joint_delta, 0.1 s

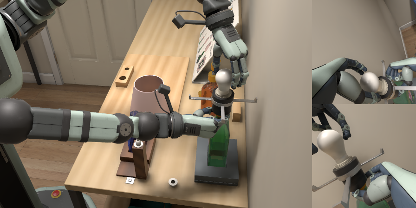R joints 90 -17 47 46 -8 24 30, 661 243 987, 25 95 -21, 97 -25 -1, 15, tips 13 21 104, 14 58 105, 6 39 52, -8 37 46. L joints 131 11 -11 55 -38 -40 -13, 668 246 1101, 0 -1 -100, -85 52 -1, 56, tips 13 -5 105, 20 -73 106, 6 -74 105, -8 -35 50. Torso joints 727. Base. Camera 829 -372 1545, -38 67 -64, 89 46 -5

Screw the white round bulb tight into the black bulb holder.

R499500499498500500500485t501525491i503473489m500500500r500500500 L567401457639655600651503t500501500i500499500m500499500r500501505 B500500500
